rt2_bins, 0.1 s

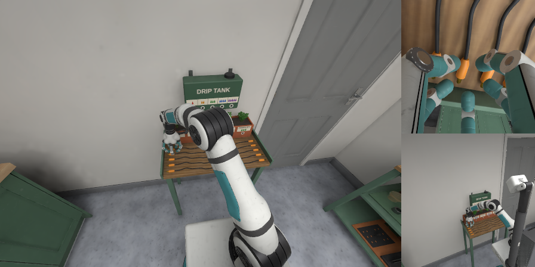R 608 276 59, -6 3 -100, -78 62 7, 40, tips 0 -28 146, 26 -8 147, 16 22 147, -16 22 147, -26 -8 147. Base. Camera 25 177 732, 72 -10 -68, -14 -99 0

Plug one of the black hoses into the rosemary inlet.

0 128 128 128 128 128 128 191 128 128 128 128 128 128 128 128 128 128 128 128 128 128 128 128 128 128
